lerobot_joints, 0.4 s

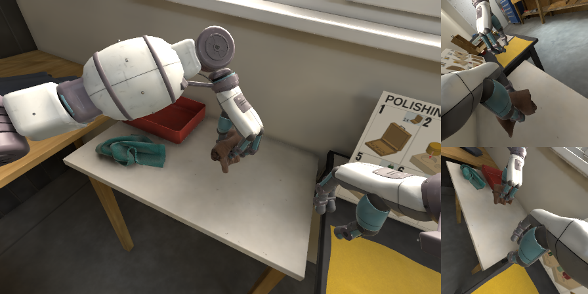R joints 96 74 -93 116 74 -40 7, 626 -310 167, 0 0 -100, 78 62 0, 30, tips 21 33 153, 30 83 155, 6 83 154. L joints 70 13 -45 78 73 -87 -59, 728 -73 132, 3 0 -100, 23 97 1, 19, tips 21 -14 157, 29 -51 150, 7 -56 150. Torso joints 494. Base. Camera 335 -158 514, 70 23 -68, 40 -91 11
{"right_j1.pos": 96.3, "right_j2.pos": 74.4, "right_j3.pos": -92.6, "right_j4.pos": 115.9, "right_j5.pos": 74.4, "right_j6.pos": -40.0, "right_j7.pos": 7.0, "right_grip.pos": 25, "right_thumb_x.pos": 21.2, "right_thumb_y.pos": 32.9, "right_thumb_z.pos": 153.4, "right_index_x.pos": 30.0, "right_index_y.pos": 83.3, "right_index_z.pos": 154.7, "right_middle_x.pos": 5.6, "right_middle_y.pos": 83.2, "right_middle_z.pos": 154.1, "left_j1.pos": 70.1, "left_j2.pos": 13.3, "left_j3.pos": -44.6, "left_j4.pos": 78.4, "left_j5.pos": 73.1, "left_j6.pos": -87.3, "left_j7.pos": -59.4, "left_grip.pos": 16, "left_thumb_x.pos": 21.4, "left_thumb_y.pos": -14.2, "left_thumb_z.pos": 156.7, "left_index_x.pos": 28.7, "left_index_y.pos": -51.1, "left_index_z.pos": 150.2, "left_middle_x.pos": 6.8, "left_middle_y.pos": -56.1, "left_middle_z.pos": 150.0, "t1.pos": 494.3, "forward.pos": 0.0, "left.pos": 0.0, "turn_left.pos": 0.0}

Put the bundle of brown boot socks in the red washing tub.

{"right_j1.pos": 96.3, "right_j2.pos": 74.4, "right_j3.pos": -92.6, "right_j4.pos": 115.9, "right_j5.pos": 74.4, "right_j6.pos": -40.1, "right_j7.pos": 7.0, "right_grip.pos": 25, "right_thumb_x.pos": 21.1, "right_thumb_y.pos": 32.6, "right_thumb_z.pos": 153.5, "right_index_x.pos": 30.0, "right_index_y.pos": 83.6, "right_index_z.pos": 154.8, "right_middle_x.pos": 5.6, "right_middle_y.pos": 83.3, "right_middle_z.pos": 154.1, "left_j1.pos": 70.5, "left_j2.pos": 18.7, "left_j3.pos": -40.7, "left_j4.pos": 76.0, "left_j5.pos": 74.4, "left_j6.pos": -86.4, "left_j7.pos": -64.6, "left_grip.pos": 4, "left_thumb_x.pos": 22.5, "left_thumb_y.pos": -27.5, "left_thumb_z.pos": 156.6, "left_index_x.pos": 28.6, "left_index_y.pos": -41.4, "left_index_z.pos": 144.9, "left_middle_x.pos": 6.9, "left_middle_y.pos": -54.5, "left_middle_z.pos": 149.0, "t1.pos": 494.3, "forward.pos": 0.1, "left.pos": 0.1, "turn_left.pos": 0.0}
